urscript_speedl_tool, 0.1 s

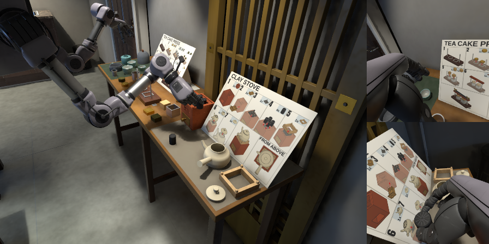R 66 473 904, 62 73 29, 30 11 -95, 14, tips 15 26 124, 22 65 126, 5 45 63, -12 43 56, -28 40 51. L -335 351 1489, 39 92 3, -22 12 -97, 96, tips 15 12 123, 26 -105 124, 5 -106 125, -16 -106 122, -40 -102 103. Base. Camera 646, 0 54 84, 100 0 0

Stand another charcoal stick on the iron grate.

speedl(in_tool([-0.008, -0.196, -0.011, -0.45, 0.14, 0.45]), a=5) # right
rq_move(255) # right
set_thumb([0.000, 0.000, 0.000]) # right
set_index([0.000, 0.000, 0.000]) # right
set_middle([0.000, 0.000, 0.000]) # right
set_ring([0.000, 0.000, 0.000]) # right
set_little([0.000, 0.000, 0.000]) # right
speedl(in_tool([0.000, 0.000, 0.000, 0.00, 0.00, 0.00]), a=5) # left
rq_move(0) # left
set_thumb([0.000, 0.000, 0.000]) # left
set_index([0.000, 0.000, 0.000]) # left
set_middle([0.000, 0.000, 0.000]) # left
set_ring([0.000, 0.000, 0.000]) # left
set_little([0.000, 0.000, 0.000]) # left
set_base([0.000, 0.000, 0.00])
